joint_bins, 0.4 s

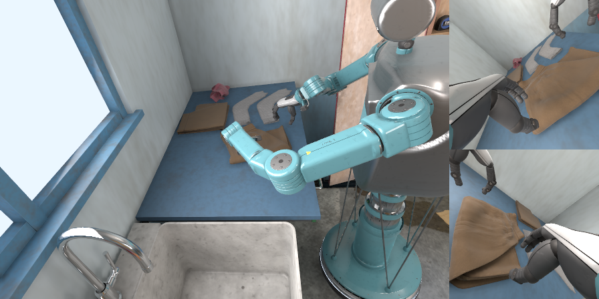R joints 49 29 -60 131 7 -113 73, 444 -130 964, 15 -5 -99, 96 -22 16, 51, tips 15 14 124, 21 80 125, 4 80 125. L joints 76 32 -79 77 92 -40 -24, 596 70 946, 11 -19 -98, -50 84 -22, 49, tips 15 -15 125, 21 -79 125, 4 -80 126. Torso joints 327. Base. Camera 192 878 1634, 40 -69 -61, -91 -38 -17

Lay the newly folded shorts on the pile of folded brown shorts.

226 117 23 109 201 123 255 138 128 128 128 128 128 128 128 128 128 127 126 128 126 128 129 127 132 128 128 128 128 128 128 128 128 128 128 128 128 128
